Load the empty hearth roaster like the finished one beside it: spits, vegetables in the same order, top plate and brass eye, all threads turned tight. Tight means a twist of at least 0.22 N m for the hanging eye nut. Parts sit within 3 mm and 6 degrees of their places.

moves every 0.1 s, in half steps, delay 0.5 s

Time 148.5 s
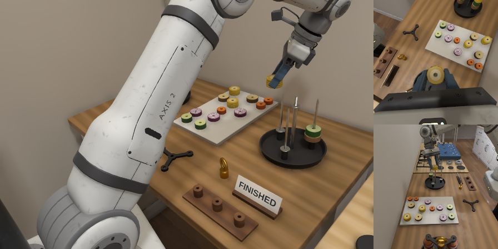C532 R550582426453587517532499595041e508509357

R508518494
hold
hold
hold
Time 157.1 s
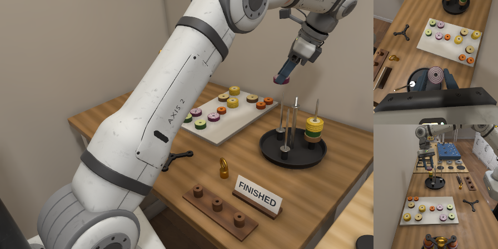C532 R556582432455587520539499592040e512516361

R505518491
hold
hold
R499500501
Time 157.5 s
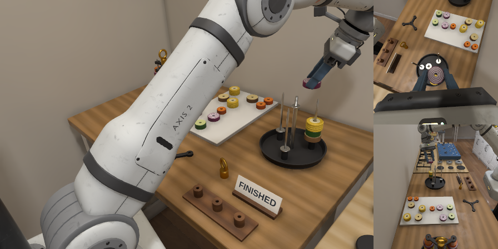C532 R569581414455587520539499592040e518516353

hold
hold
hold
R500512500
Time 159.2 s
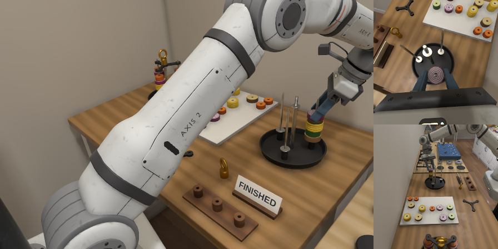C532 R572603411455587520539500592040e523522354

R500500500
hold
hold
R501480499
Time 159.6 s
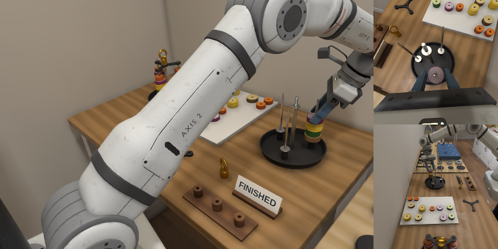C532 R572604411455587520539500592052e523522354

R506458497
R507434498
R503424503500504500500
R484418523500512500500
R459422546500522500500
R434446569500534500500
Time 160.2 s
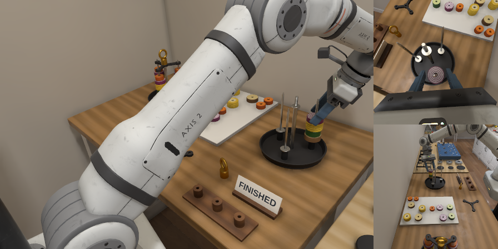C532 R572603411455587520539500592052e523522354

R422474581500544500496
R420506584500550500500
R423530584500550500500
R427552579501550501500
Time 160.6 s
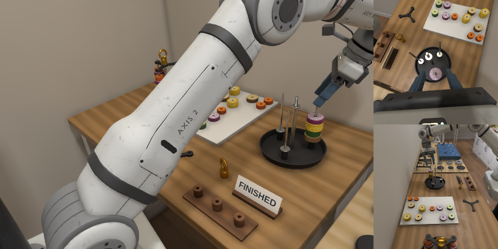C532 R571586414456587522544500590052e518515353

R429562576503550500500
R429564576501548499500
R428560578501548499500
R427556579500548500500
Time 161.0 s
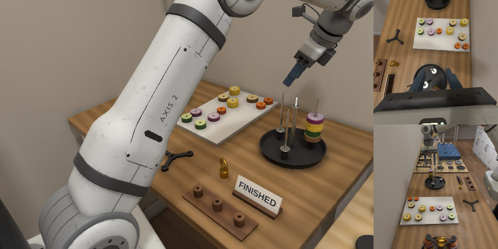C532 R557582428463587533566500575050e508507354

R427554576500548500497
R425552578500546500500
R424554577501542499500
R432550571501532499500
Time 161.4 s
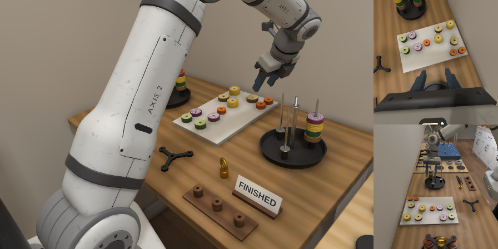C532 R541595447479587545590499544048e496503360

R442544558500520500500
R463538536
R483534517
R496520504503502500500
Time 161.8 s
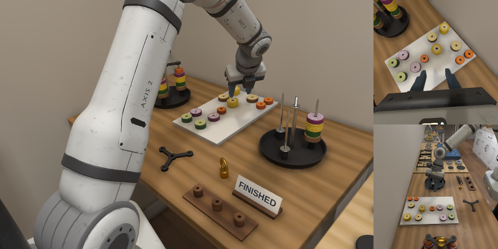C532 R527605461492587549599500515047e489504366

hold
R499498499500500500500
R500498500
hold
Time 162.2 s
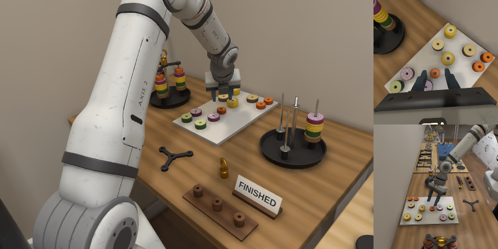C532 R515615473501587550600500499045e483509376

hold
hold
R500518500
R500536500500500500496
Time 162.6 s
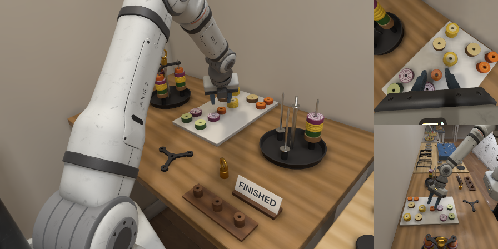C532 R515617474501586551600500498045e483510377

R500544500
R500534500
R500520500500500500496
R500508500
R500502500500500500496
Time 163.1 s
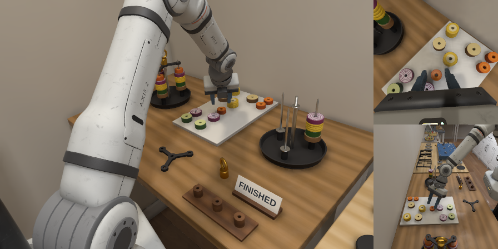C532 R515618474501586550600500499045e484511378

hold
R499500499500500500496
hold
hold
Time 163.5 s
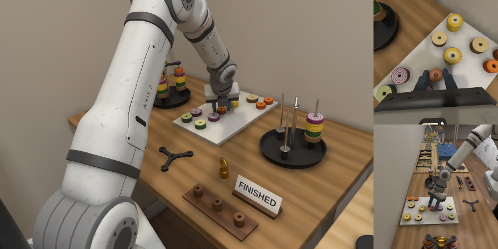C532 R515626474501586550600500499037e485514380

hold
R500480500
R503458497
R515436484501496499500
R532430467500490500500
R551428447500476500500
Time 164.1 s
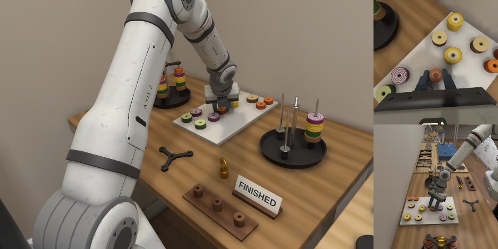C532 R515626474501586550600500499033e485514380

R565428432500462500500
R569430425500454500500
R566430425499450501500
R565430427499448501500
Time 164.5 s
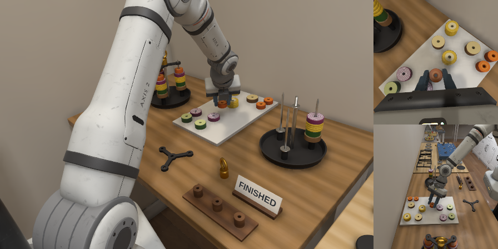C532 R518615471500586551600499502033e485508374

R568432426499448501500
R571436424500448500500
R570442421500448500500
R575448416500448500500
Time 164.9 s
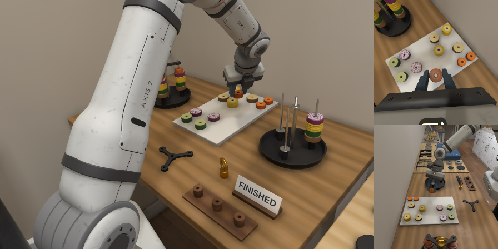C532 R531600456485586548595499531033e492503363

R576456415499450501500
R580468413499450501500
R580482413497452500500
R576498418499462499500
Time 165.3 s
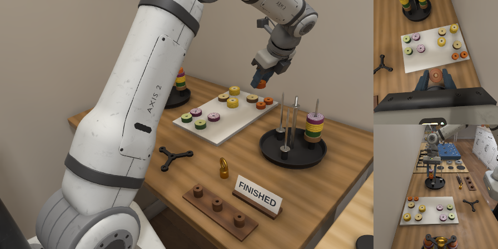C532 R544588442471586541580499560033e498503358

R565512429500476500500
R543522452500488500500
R524526475
R508518491499498499500
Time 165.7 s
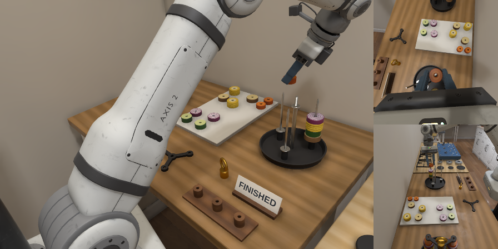C532 R559580424458587527554499584033e509508354

hold
R500500500
hold
hold
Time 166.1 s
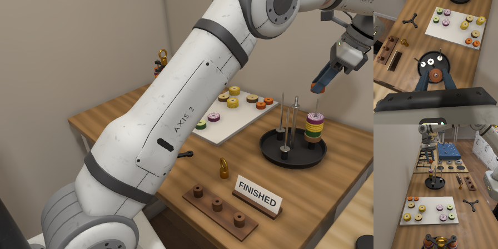C532 R571583412454587520540499592033e519516352

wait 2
R499510501
R497522500
R497532500
R500536500
R500544500
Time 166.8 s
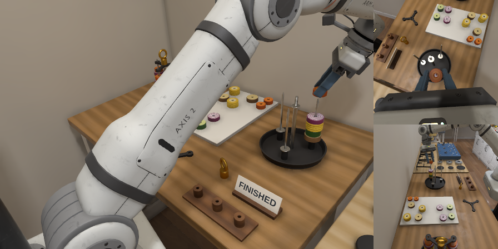C532 R572585411455587520539500592033e520517352

R500550500
R500544500
R500532500
R500518500
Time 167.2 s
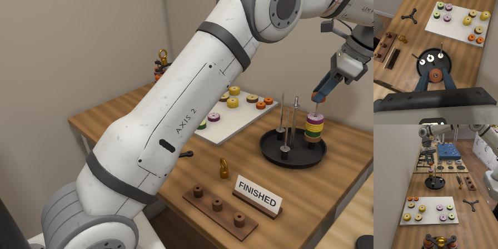C532 R572590411455587520539500592033e521518352

R499508499500500500510
hold
R500502500
hold
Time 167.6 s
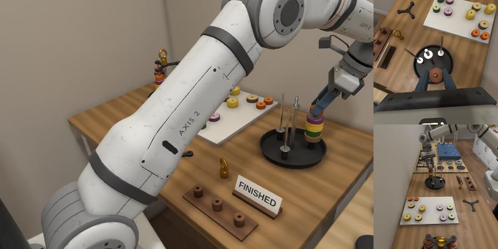C532 R572599411455587520539500592033e522520353

R500500500
hold
hold
hold
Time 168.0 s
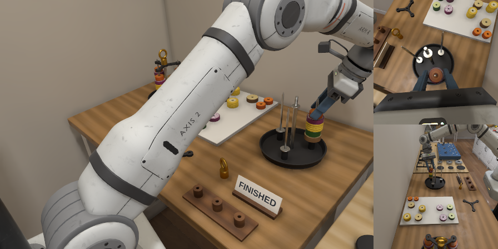C532 R572600411455587520539500592043e523521353

R510484496
R521466492
R530440492500502500500
R526420502500506500500
R506410528500514500500
R486418555500522500511
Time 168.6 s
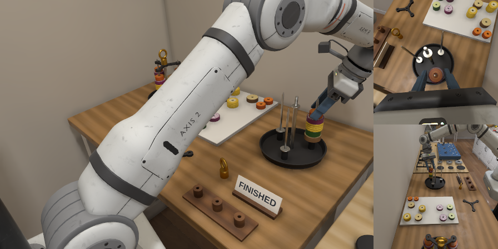C532 R572601411455587520539500592043e523521353

R469456581500530500500
R460498597500536500500
R458534604501538501500
R458548607503538500500
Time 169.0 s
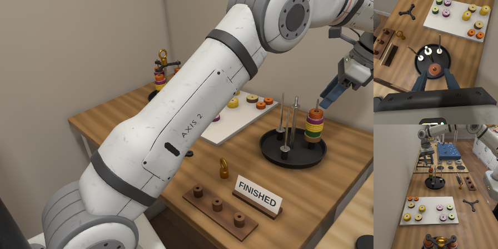C532 R577590410455587520541500591043e524521352

R458556607501538499500
R456556607500536500500
R456558607500536500500
R458558607501538499500
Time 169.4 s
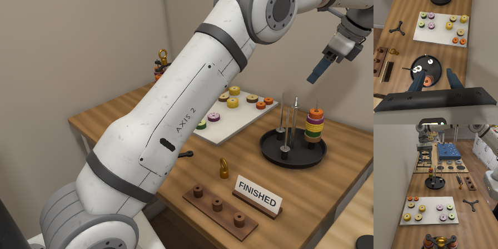C532 R570581428461587530561500579054e517518358

R460556606501538499500
R458556604501536499500
R458558604501534499500
R460558603501530499500
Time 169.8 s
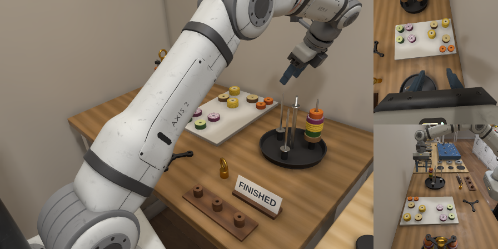C532 R563590447468587539577500563054e513519364

R462552591501522499500
R470548574500514500500
R481540546
R493534521
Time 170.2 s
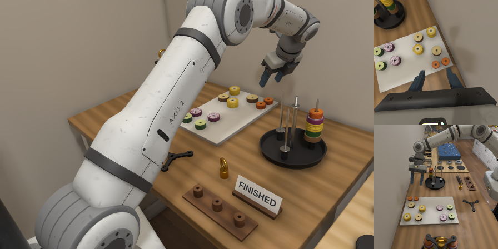C532 R553603472481587546592500538054e507527378

R497520506
hold
hold
hold
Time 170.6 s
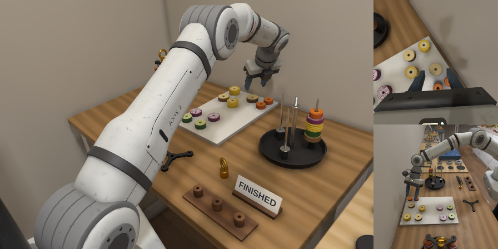C532 R547613488487587548597500526054e504535386

hold
hold
hold
R501518499
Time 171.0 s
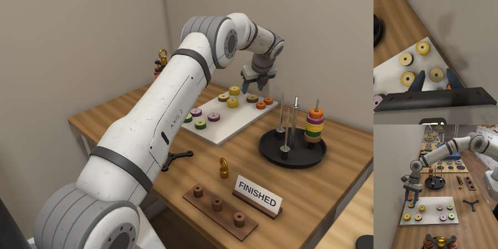C532 R546618491488587549597500525054e504539388

R501536499500500500496
R501544499
R500534500
R499520499501500499496
R500508500
R500500500500500500496
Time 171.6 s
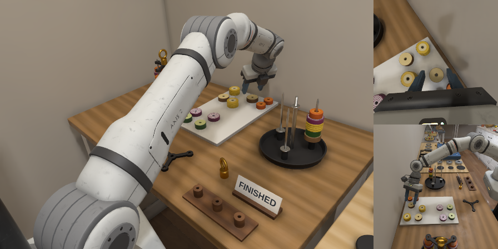C532 R546618491488586549597500525054e504540388

hold
R500500500500500500496
hold
hold
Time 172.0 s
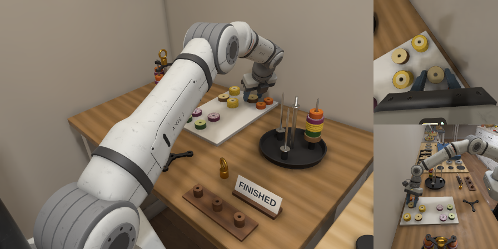C532 R546626491488586549597499525046e505543389

R499480499
R498458496
R498442479
R498442453500502500500
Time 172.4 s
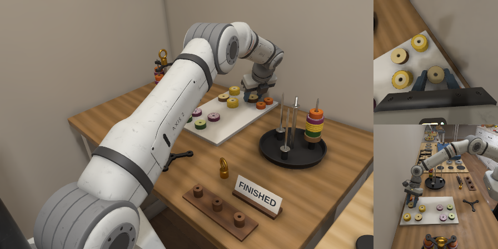C532 R546626491488586549597499525043e505543389

R494442422
R488442397500504500500
R485446383499504501500
R479448380499506501500
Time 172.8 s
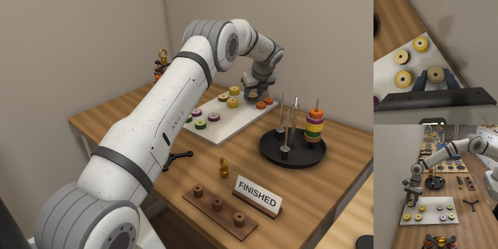C532 R546622490488586549597499525043e504541388

R475450379499506501500
R471448380497506500500
R475448379497504500500
R482450380499504501500
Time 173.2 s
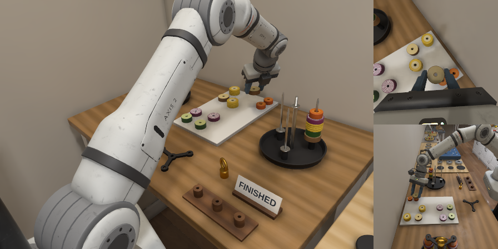C532 R545610476489586550597499523043e501522378

R497452378500506500500
R514454378500506500500
R531456381499506501500
R546460389499506501500
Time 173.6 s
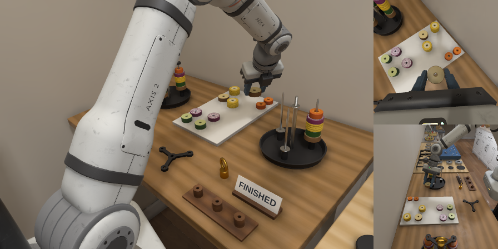C532 R540600452491586550598499519043e494502361

R552468406
R551476424
R540494450
R525508471
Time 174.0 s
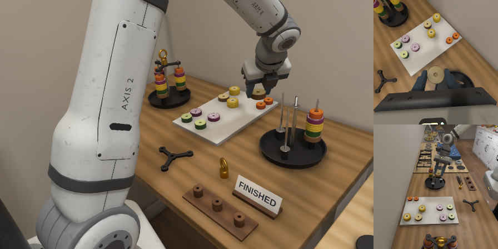C532 R539590427493586551599499515043e486490343

R510510490499502499500
R503504497
R500500500
hold
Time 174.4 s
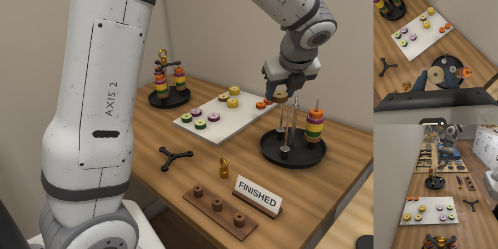C532 R548583407494586551599499512043e484486332

hold
hold
hold
R500514500
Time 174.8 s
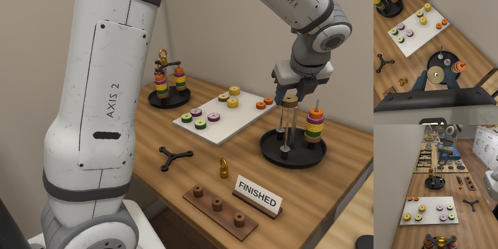C532 R551584403495586550599499512043e486487331

R500530500
R500546500
R501556499
R500576500
R500592500
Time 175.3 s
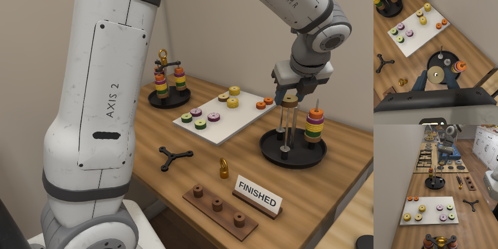C532 R551584403495586550599499512043e486487332

R500596500
R500586500
R499566499
R499546499
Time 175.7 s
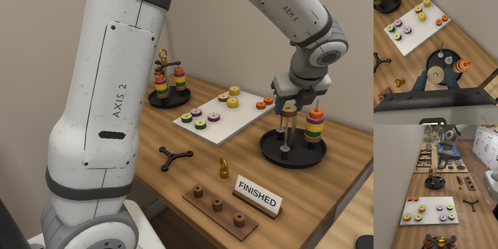C532 R551595403495586550599499512043e491490335

R500526500
R500512500500500500510
R500504500500500500509
hold
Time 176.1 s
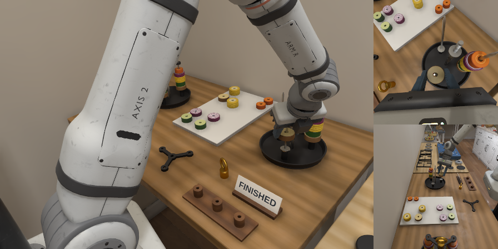C532 R552612404495586550599499512043e499495340

hold
hold
hold
hold
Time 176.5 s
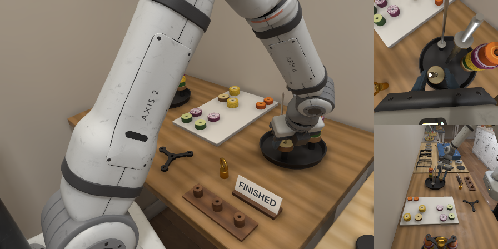C532 R552619404495586550599499511045e502498342

hold
R500484489
R499468475
R484454459501498501500
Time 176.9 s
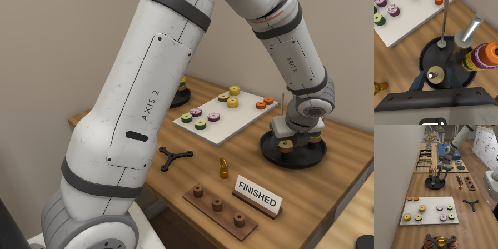C532 R552619404495586550599499511052e502498342

R465454453500496500500
R440468464500490500500
R421486488500484500500
R414498531499480501500
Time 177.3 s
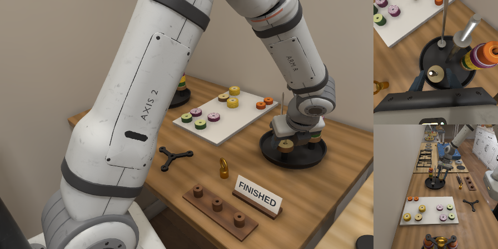C532 R552617402495586550599499512052e502497341

R418502568499478501500
R420506589499476501500
R421508596500476500500
R423506598501476501500
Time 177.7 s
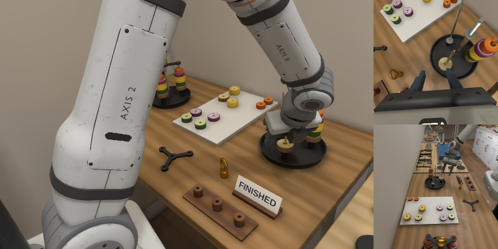C532 R543609394493586550599499516052e494491334

R423506601501476501500
R426508601501476501500
R427510602500476500500
R429510601500476500500
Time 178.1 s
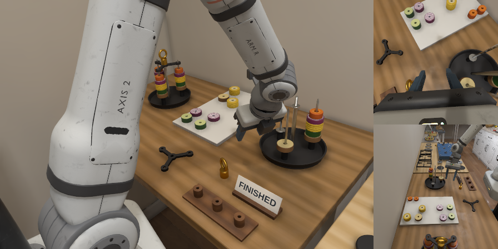C532 R526610408485587547595499532052e488489339

R431508600501478501500
R441510588501484501500
R452512570501490501500
R471520544
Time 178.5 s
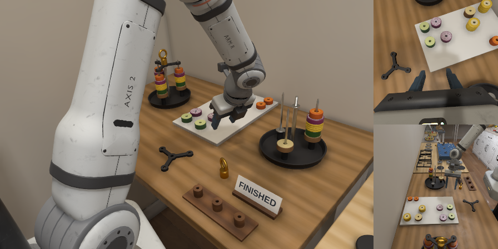C532 R510612429477587544588500547052e485493350

R486524523
R496518507
hold
hold
